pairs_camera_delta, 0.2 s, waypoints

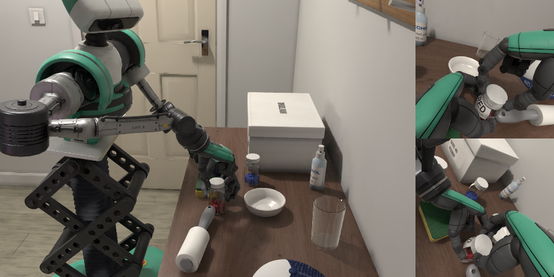R 21 113 1075, 1 91 41, 87 -21 45, 32, tips 17 25 124, 23 72 125, 6 73 125, -10 43 56, -22 41 51. L 24 150 1095, -13 81 -57, -99 -6 15, 42, tips 14 -19 124, 24 -75 125, 6 -77 125, -10 -43 56, -22 -42 51. Camera 639, -1 -91 -41

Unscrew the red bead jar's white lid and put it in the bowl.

R: position x=+0 y=+1 z=+1 rotation rx=-0.1 ry=-41.1 rz=-18.7 grip=-15 thumb thumb_x=+1 thumb_y=+33 thumb_z=-13 index index_x=-2 index_y=-18 index_z=-4 middle middle_x=+0 middle_y=-15 middle_z=-5 ring ring_x=+0 ring_y=-1 ring_z=+0 little little_x=+1 little_y=-1 little_z=+0 | L: position x=+0 y=+1 z=+0 rotation rx=+0.1 ry=-0.4 rz=-0.1 grip=-16 thumb thumb_x=+1 thumb_y=-35 thumb_z=-11 index index_x=-2 index_y=+18 index_z=-4 middle middle_x=-1 middle_y=+19 middle_z=-5 ring ring_x=+0 ring_y=+0 ring_z=+0 little little_x=+1 little_y=+0 little_z=+0
